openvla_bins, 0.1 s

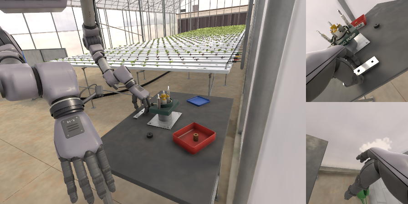R -124 154 364, 8 91 41, 56 30 -77, 96, tips 15 -12 123, 26 105 124, 5 106 125, -16 106 122, -40 102 103. L -60 46 874, 8 91 41, -86 -14 48, 33, tips 15 -23 124, 23 -71 125, 5 -71 125, -11 -40 66, -27 -38 59. Camera 412, -8 -91 -41

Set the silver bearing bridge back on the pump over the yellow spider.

128 128 128 128 128 128 255 128 128 128 128 128 128 128 128 128 128 128 128 128 128 128 128 129 128 128 128 128 88 128 128 128 128 128 128 128 128 128 128 128 128 128 128 128
